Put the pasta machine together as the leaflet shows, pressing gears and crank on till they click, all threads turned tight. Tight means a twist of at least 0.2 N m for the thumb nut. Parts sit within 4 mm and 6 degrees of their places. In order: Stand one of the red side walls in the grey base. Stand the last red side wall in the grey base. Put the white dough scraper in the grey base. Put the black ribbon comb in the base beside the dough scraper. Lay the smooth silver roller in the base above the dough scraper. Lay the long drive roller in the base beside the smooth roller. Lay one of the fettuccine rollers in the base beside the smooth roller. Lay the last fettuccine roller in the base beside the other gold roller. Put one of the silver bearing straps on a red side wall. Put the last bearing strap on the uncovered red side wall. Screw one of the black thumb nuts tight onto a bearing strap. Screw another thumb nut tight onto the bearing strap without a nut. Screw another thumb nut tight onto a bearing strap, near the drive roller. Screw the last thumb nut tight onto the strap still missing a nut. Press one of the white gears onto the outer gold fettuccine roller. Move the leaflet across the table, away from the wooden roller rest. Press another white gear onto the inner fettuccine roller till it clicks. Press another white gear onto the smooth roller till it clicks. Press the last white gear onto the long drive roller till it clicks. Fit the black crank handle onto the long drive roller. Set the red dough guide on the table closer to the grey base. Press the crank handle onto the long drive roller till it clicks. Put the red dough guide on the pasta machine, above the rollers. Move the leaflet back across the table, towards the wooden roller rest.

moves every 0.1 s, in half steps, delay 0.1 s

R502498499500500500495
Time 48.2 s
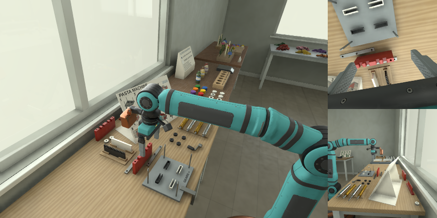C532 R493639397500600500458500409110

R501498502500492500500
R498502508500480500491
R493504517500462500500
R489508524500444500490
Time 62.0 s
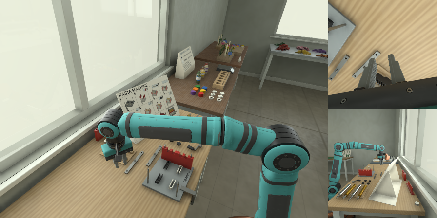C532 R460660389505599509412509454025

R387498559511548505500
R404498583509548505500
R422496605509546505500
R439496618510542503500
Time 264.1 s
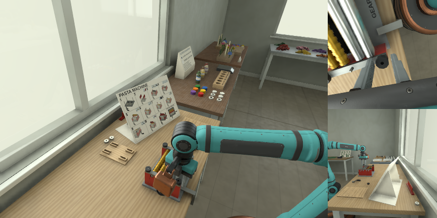C532 R523659370500600501590500456034

R502498501500370500500
R500498500501370498500
R500498500501378498500
R502498499501414498500
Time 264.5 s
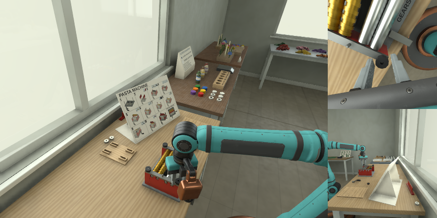C532 R523659370500600501594500534034

R502498499500456500466
R502498499500486500500
R502498501500504500500
R502498501500544500500
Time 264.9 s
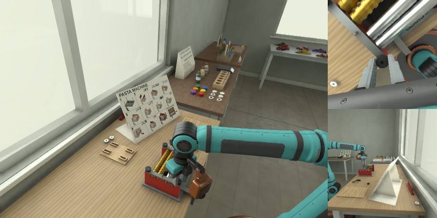C532 R523659370500600501580500560023

R502498501500590500500
R502498501500622500500
R502498501500632500500
R502498501499634502500
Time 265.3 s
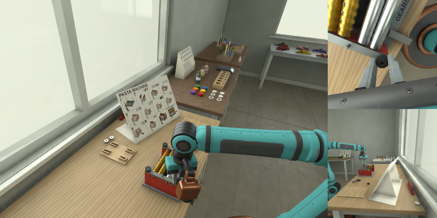C532 R523659370500600501599500511023

R502498501501634502500
R502498501501634502500
R502498501501632502500
R504498501501634502500
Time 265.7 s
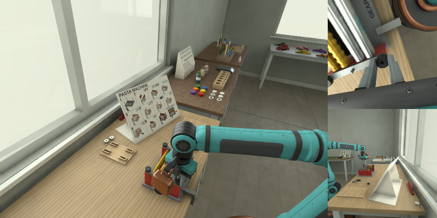C532 R523659370501600500576500435023

R504498501501634502500
R504498501501634502500
R504498499502632501500
R504498499502634501500
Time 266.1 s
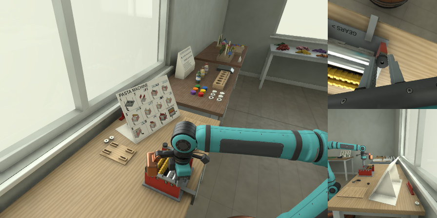C532 R523659370500600500504500400023

R504498499502634501500
R504498499502634501500
R504498499502632501500
R502498499502634501500
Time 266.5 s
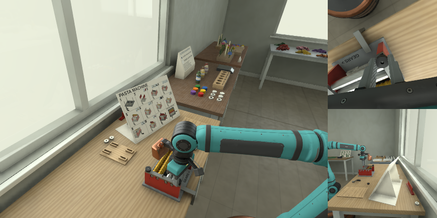C532 R523659370500600500429500429023

R502498499502634501500
R502498499500634500500
R502498499500632500500
R502498499500632500500
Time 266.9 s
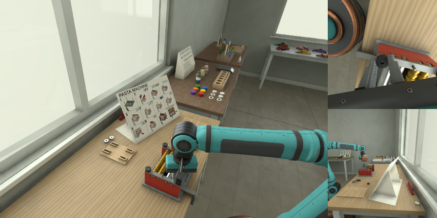C532 R523659370500600500400500504023

R502498499500634500500
R502498499500634500500
R502498499500634500500
R502498499500634500500
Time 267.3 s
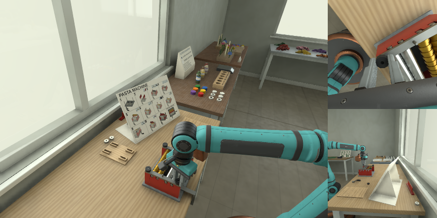C532 R523659370500600501435499576023

R502498499499626502500
R502498499499588502500
hold
R502498499500512500500
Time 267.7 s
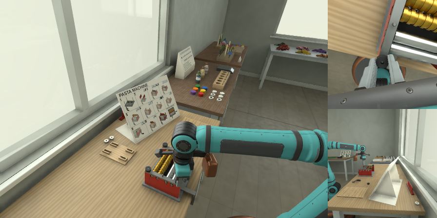C532 R523659370500600501496499600023

hold
hold
R502498501500482500511
R502498501500462500500
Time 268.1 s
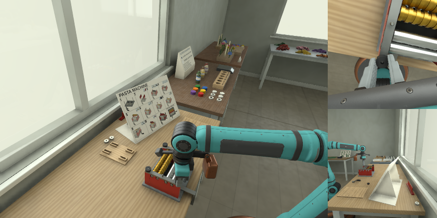C532 R523659370500600500499500600023

R502498501500426500500
R501498498500400500500
R501498498500380500500
R502498499500374500500
